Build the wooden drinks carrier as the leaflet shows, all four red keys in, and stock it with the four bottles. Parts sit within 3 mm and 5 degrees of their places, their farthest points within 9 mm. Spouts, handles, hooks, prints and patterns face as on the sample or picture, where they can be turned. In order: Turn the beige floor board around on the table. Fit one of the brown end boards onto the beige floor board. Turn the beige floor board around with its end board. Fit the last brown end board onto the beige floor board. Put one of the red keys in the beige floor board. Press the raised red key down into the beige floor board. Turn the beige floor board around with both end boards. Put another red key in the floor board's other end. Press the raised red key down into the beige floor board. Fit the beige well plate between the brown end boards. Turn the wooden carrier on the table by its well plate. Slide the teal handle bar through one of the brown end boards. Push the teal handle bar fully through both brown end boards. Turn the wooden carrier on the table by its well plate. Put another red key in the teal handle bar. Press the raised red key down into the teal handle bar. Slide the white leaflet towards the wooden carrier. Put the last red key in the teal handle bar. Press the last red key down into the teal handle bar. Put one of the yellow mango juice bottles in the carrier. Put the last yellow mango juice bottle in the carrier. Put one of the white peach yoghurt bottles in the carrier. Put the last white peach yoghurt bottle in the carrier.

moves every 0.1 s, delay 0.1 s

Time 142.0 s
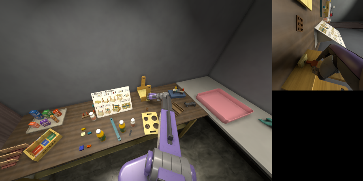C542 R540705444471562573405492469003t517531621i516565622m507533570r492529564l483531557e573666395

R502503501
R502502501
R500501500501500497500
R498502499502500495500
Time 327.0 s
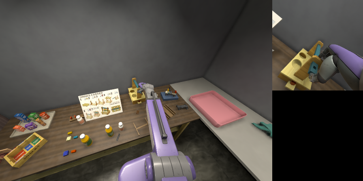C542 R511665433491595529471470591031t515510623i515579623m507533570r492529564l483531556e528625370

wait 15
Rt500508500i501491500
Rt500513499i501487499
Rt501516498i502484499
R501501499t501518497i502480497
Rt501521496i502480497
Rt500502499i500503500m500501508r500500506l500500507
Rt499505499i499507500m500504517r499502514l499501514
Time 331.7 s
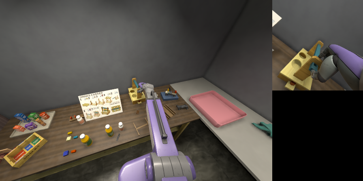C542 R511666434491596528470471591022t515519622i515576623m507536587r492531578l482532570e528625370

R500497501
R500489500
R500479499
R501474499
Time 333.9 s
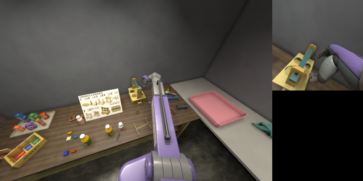C542 R520652445474596513472480594033t515512622i515583623m507536587r492531578l482532570e541612386

R516528534488498514500
R511537531488498513500
R507543528488498513500
R502547524490498512500
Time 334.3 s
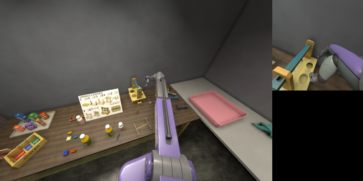C543 R525664458456590496471490595033t515512622i515583623m507536587r492531578l482532570e553621407

R498550520491498510500
R493550514493498508500
R491545510494499507500
R492536506496500505500
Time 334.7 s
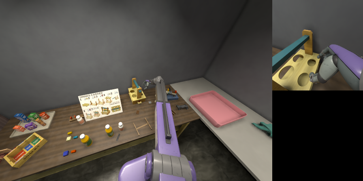C543 R524684465445582484469498595033t515512622i515583623m507536587r492531578l482532570e559640422

R494526504497500503500
R497513501
R499504500
hold
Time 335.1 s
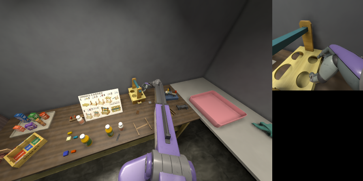C543 R521693466441579481469500595033t515512622i515583623m507536587r492531578l482532570e558651426

R500499499500500500500
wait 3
R495505497
R490513495
R486518494
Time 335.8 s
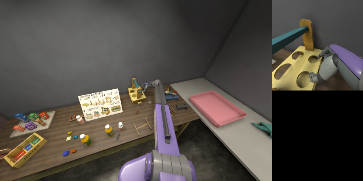C543 R520694466441579481469500595033t515512622i515583623m507536587r492531578l482532570e558652426

R486519494
R488515495
R491511496
R495506497
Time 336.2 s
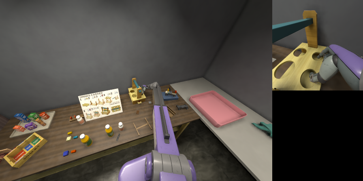C543 R515701464441579481469500595033t515512622i515583623m507536587r492531578l482532570e553658424

R498502498
hold
Rt500501500i500495500
Rt500504500i500492500
Ri500492500
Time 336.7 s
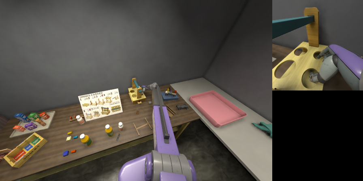C543 R514703464441579481469500595032t515512622i515582623m507536587r492531578l482532570e552660423

Rt500504500i500494500
Ri500496500
Rt500502500
Rt500502500i500497500
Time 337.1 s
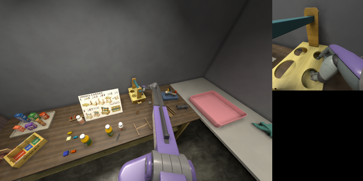C543 R514703464441579481469500595024t515516622i515573623m507536587r492531578l482532570e552660423

Rt500503500
Rt500504500
R500499499t500504500i500502500
Rt500504500
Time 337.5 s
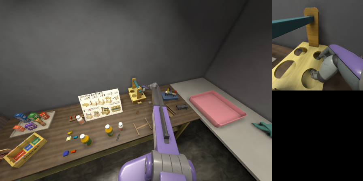C543 R514703464441579481469500595019t515520622i515572623m507536587r492531578l482532570e552660423

Rt500504500
Rt500504500i500502500
Rt499500500i500501500
Rt500508498i500492499m500499499r500500498l500500499
Rt502519494i502479496m500498496r500499496l501500497
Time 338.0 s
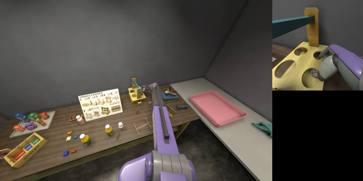C543 R514703464441579481469500595017t515523622i515575623m507536587r492531578l482532570e552660423

Rt503530488i504468491l501499496
Rt504532487i505467490m500498496r500499496l502499496
Rm500498496r500499496l502499496
Rm500498496r500499496l501500496
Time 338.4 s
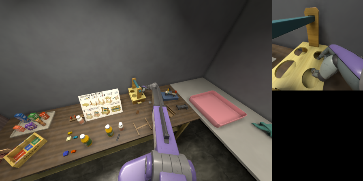C543 R514703464441579481469500595012t515525621i515570622m507534583r492530575l483531566e552660423

Rt504532486m500499496r500499496l501499496
Rm500499496r500499496l501499496
Rm500499496r500499496l501500497
Rm500499496r500499496
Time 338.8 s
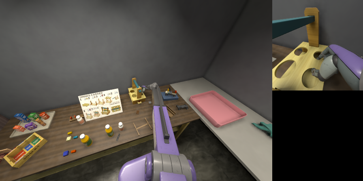C543 R514703464441579481469500595011t515526621i515571623m507532577r492529569l484530560e552660423

Rm500499496r500499496l500501499
hold
Ri505467489m500500497r500500496l500501498
R501499497500504500500
R502499493500509500500
R503499489500514500500t503531487m500501498r500501498
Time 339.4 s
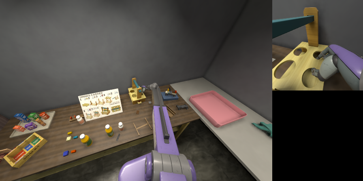C543 R514703464441579483473500596010t516526621i518571623m507532572r492528565l483531556e552660423

R503499487500516500500
R503499486500518500500
R503499485501518500500
R503499484501518500500
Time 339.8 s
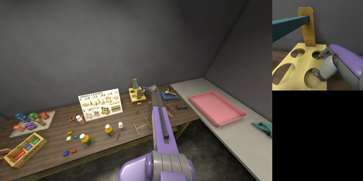C543 R515703460439579496494501600010t513527621i519571623m507533570r492529564l483531556e549659411

R502500484501518500500t507529488
R501500484500519500500
R500500484501519500500
R500500485501519500500t509529488
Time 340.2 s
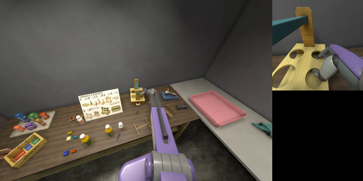C542 R516703454439579510518501598009t512528620i519572623m507533570r492529564l483531556e543659398

R499500486501519500500
R499500486501519499500
R499500485501519499500t510529488
R498500485501519500500
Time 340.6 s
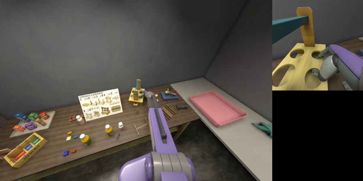C542 R516703449444579525542501591010t514527621i519571623m507533570r492529564l483531556e536658387

R498500485500519500500
R497499486500518500500
R497499486500519500500
R497499487501519500500
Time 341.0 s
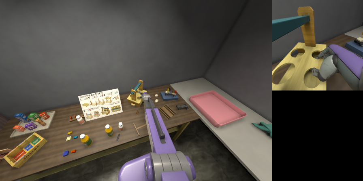C542 R516703444451579538562501578010t515527621i519571623m507533570r492529564l483531556e527658379

R497499487501518500500
R497499489500515499500t509530487i501466488
R498499492500512499500
R499499496500508500500
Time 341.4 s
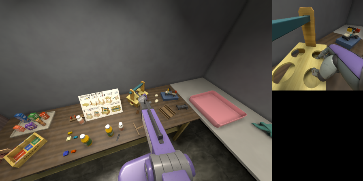C542 R514703440461579547577500563010t515527621i518571623m507533570r492529564l483531556e519658373

hold
Ri504468490
hold
hold
hold
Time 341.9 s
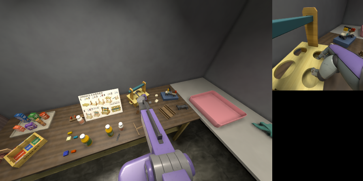C542 R514703440463579549580500560011t517526621i516571623m507533570r492529564l483531556e516658372

hold
Rt504516495i501483496
Rt499500500i499500500r500500499
Rt500499500i500501500r500500499
Rr499500500
Rt501500500i501500500r499500500
Rt501499500i500501500r500500499
Rt501495499i500505500m500500501r501500500l500500501
Rt500492500i499507500m500501508r500500503l500499505
Rt499494500i499505500m499501511r499501509l499500509
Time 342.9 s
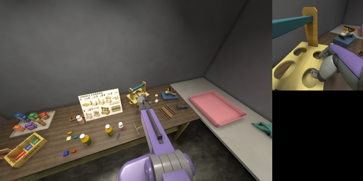C542 R514703440463579549580500559018t517521621i516576623m507533571r493529565l483531556e516658372

Rt498498501i499501500m499502511l499501510
R503496497t498497501i499502500m499503508r499501506l499501506
R505490494t499498500i499501500m500501503r500502504l500501504
R508484490m500501503r500501503
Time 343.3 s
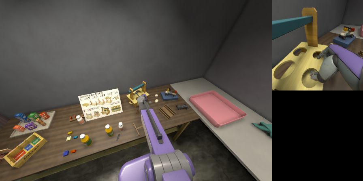C542 R515702439463579549581500559027t515516622i515581623m506535583r491530574l482532566e516657372

R509480488i500499500m500501503r500501503l500501502
R510480487l500501502
R509483489l500500503
R506488493
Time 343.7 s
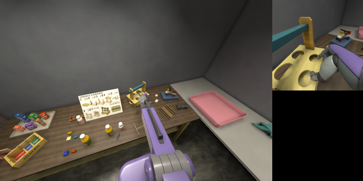C542 R518695435463579549580500559028t515515622i515580623m506536586r491531578l482533569e519652368

Rl500500501
R501498499l500500501
hold
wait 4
R498488495500498498500t500502500i500498500
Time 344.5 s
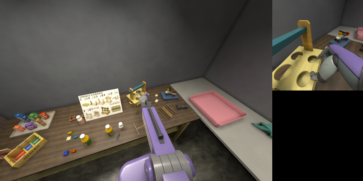C542 R519693434463579549581500559028t515515622i515580623m506536586r491531578l482532570e520649366

R495476491500496496500t500504500i500497500
R490462487499494494500i500497500
R485455486498492492500i500497500
R479450486497490490500i500497500
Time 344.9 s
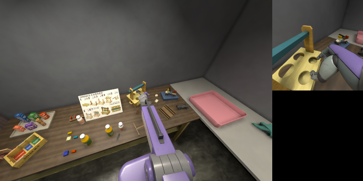C542 R517685431465581547578497563024t515518622i515578623m506536586r491531578l482532570e519643363

R474450488497489489500t500501500i500496500
R469453492497488489500t500502500
R464456495497487488500t500499500i500497500
R459460498497487487500t500506499i500493499m500500499r500500498l501500499
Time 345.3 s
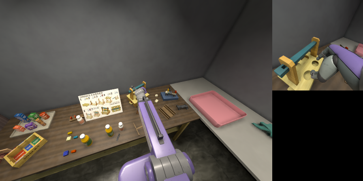C542 R508667426471587539567489573020t515520622i515574623m506536586r491531578l482532570e511626359

R457463500497486487500t500502500i499500500m500500501r500500499l501500500
R454467503496486487500
R453471505496486487500m500500501
R452475507496487488500i500501500
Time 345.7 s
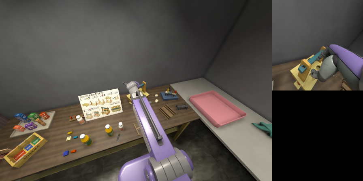C542 R491652426481594530550483585017t515522621i515572623m506536587r491531578l482532570e498613362

R455479508497488489500
R463485508498490491500
R473490506498492493500
R486495503
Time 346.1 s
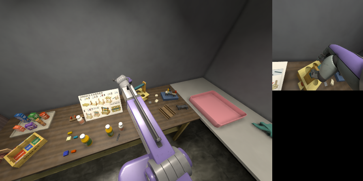C542 R474644429493597523532480592018t515522622i515573623m506536587r491531578l482532570e483605367

R495497501500498499500
hold
hold
hold
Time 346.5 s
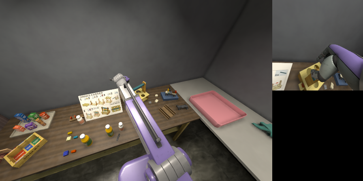C542 R470643429495597522528480594018t515522622i515573623m506536587r491531578l482532570e480604369

hold
hold
R502500499
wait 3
B500503500
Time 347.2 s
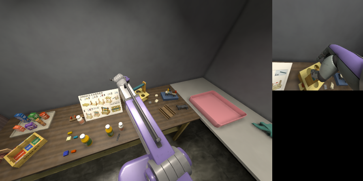C542 R470643429495597522528480594018t515522622i515573623m506536587r491531578l482532570e480604369

B500511500
B501522500
R499499499 B501535500
B501545500
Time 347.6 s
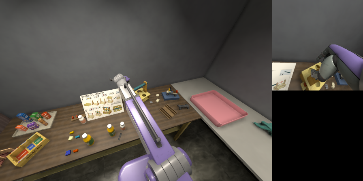C543 R468643431494597522527480594018t515522622i515573623m506536587r491531578l482532570e479604371

B501554500
B502560500
B502565500
B502567500
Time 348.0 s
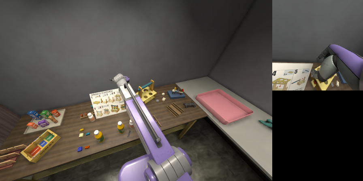C543 R466643431495597522529480594018t515522622i515573623m506536587r491531578l482532570e478604371

B501566500
B501563500
B501559500
B502553500
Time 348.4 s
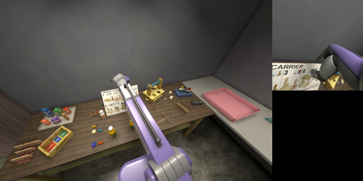C542 R467641429495597522527480594018t515522622i515573623m506536587r491531578l482532570e480602369

B501544500
B501532500
B500520500
B500509500
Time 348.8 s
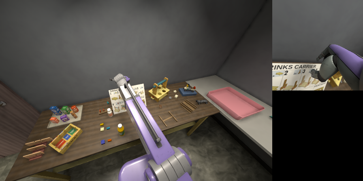C542 R469645431495597522527480594018t515522622i515573623m506536587r491531578l482532570e481606371

hold
hold
hold
hold
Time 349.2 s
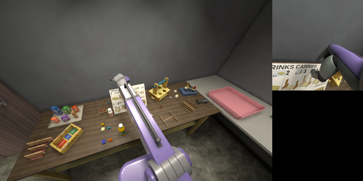C542 R469645431495597522527480594018t515522622i515573623m506536587r491531578l482532570e480606371

R491493495500497497500
R481487490500494493500
R469484484500491489500
R461486480500488487500
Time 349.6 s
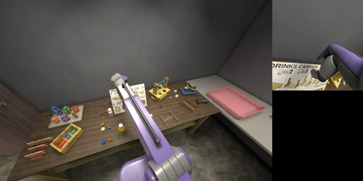C542 R464642429499598522521478595018t515522622i515573623m506536587r491531578l482532570e476604370

R454494477500487485500
R452504475499486485500
R452515474499487485500
R453522475499487486500
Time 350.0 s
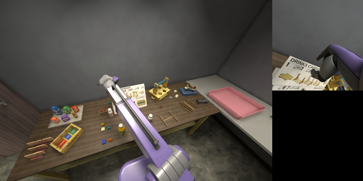C542 R447641420515596523499477597018t515522622i515573623m506536587r491531578l482532570e461602363

R456528477500488487500
R458534478499488487500
R461538479499488488500
R464541481499488488500
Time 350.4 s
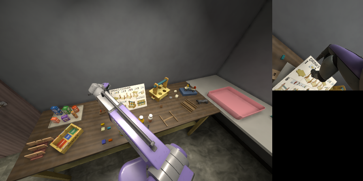C542 R429653411529592526479479596018t515522622i515573623m506536587r491531578l482532570e444612355

R467544483500489489500
R469546484500490489500
R471549486499490489500
R473550488499490489500
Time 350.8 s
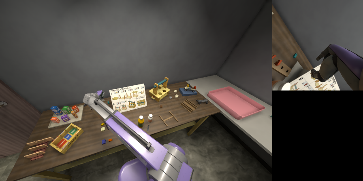C542 R416671405540586531462484591018t515522622i515573623m506536587r491531578l482532570e432627350

R476552490499489489500
R479553491499490490500
R483553494499490490500
R485551496500491491500
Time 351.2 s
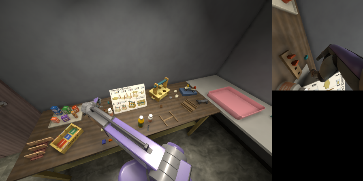C542 R407691401548580536448492585018t515522622i515573623m506536587r491531578l482532570e422645347

R490542498500492492500
R494530499500494494500
R498515499
R500505499
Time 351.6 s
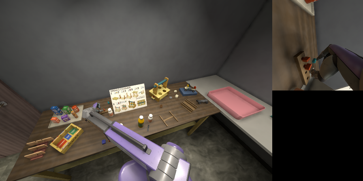C542 R401702400553574541440498580018t515522622i515573623m506536587r491531578l482532570e414656345

hold
hold
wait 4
R505506504500502499500
R509513507500504498500
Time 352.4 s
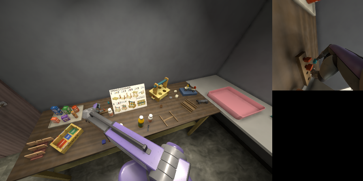C542 R403708401552575542439498580018t515522622i515573623m506536587r491531578l482532570e417661346

R511515509
R510512507500502499500t500501500i500497500
R509509505
R507507503t500508499i501490499m500500498r500500498l500500499
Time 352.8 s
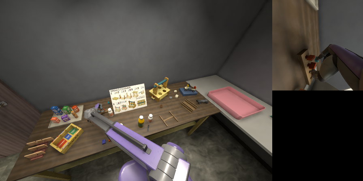C542 R407713404555573539443499582017t515522622i515572623m506536587r491531578l482532570e417666349

R504503502t500501500i500499500m500500499r499500500l500500501
Rt500501500i500499500r499500500
R501499500i500504500m500500501r500500501
Rt500502501i500497500
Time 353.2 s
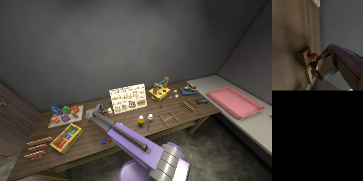C542 R408715405556573539443500582012t515525621i515568623m506536586r491531578l482532570e418668350

Rt500504500i500495499
Rt500505500i500497500
Rt500505500i500497500
Rt501512496i502490498m500500498r500499498l501500499
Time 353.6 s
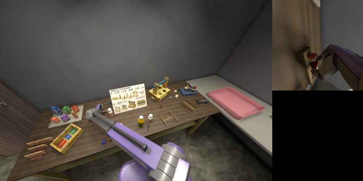C542 R408715405556573539443500582009t515527622i515566623m506536587r491531579l482532571e418668350

Rt502524490i504474492m500498496r500499496l501500497
Rt504534483i506464485m500498496l502499496
Rm500498496r500499496l502499496
Rt505533484i507464485m500498496r500499496l502500496
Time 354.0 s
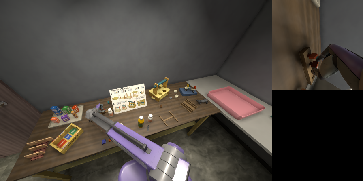C542 R408715405556573539443500582004t515530621i515564622m506535584r491531576l482531568e418668350

Rm500499496r500499496l501500496
R501497500m501499496r500499496l501499496
R501493500t505533483m501499496r500499496l501499496
R501489499m500499496r500499496l501500496
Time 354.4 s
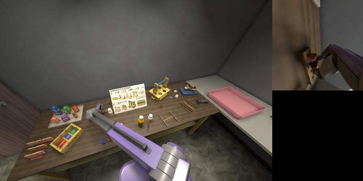C542 R408715405556573539443500582003t515530622i515564622m506533579r492529572l483531563e418668350

R501487499m500499496r500499496
R501484499m500499496r500499496
R501478500m500500496r500500496l500501498
R501473500
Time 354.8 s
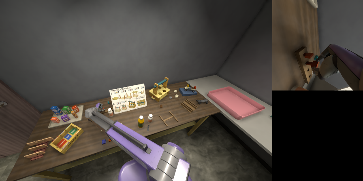C542 R408710404556573539443500582003t515531621i515564623m507532574r492528568l484530558e419664349

R501472500
R501479499m500500498r500500497
R501488500
hold
